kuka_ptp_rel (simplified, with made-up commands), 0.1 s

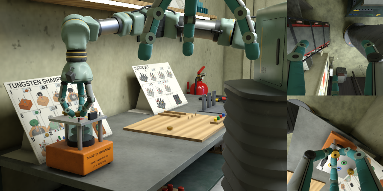R joints 100 15 -107 61 -104 98 -137, 622 -113 194, 0 0 -100, 87 -49 0, 18, tips 0 -16 145, 13 12 145, -17 5 146. L joints -10 125 28 117 -86 105 -86, 345 359 386, 0 0 -100, 0 -100 0, 142, tips 0 82 147, 71 -41 147, -71 -41 147. Torso joints 443. Base. Camera 411 849 397, 2 -99 -16, -100 -2 0

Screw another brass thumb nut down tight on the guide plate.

R: PTP_REL {A1 -0.15, A2 0.07, A3 0.01, A4 0.15, A5 -0.06, A6 -0.19, A7 0.18}
R: GRIP(2.4)
